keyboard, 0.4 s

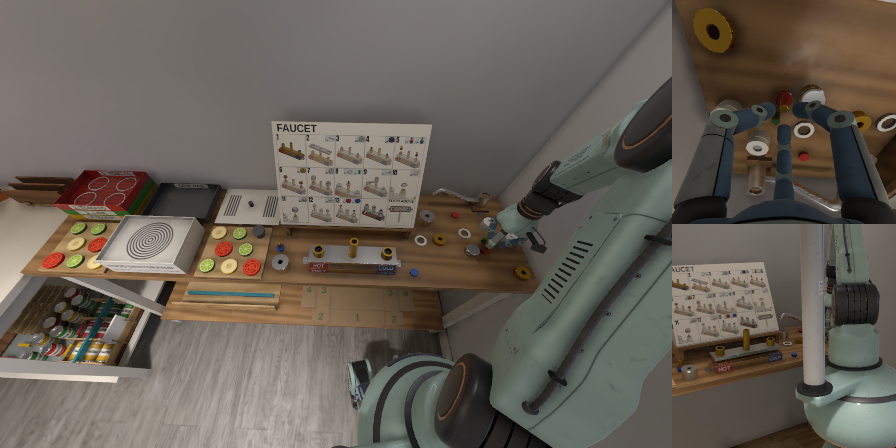R 488 619 360, -1 100 -1, -90 0 43, 24, tips 0 -20 147, 17 10 147, -17 10 147. Base. Camera 689, 0 82 57, 100 0 0

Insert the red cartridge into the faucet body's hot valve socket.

> d1 f7
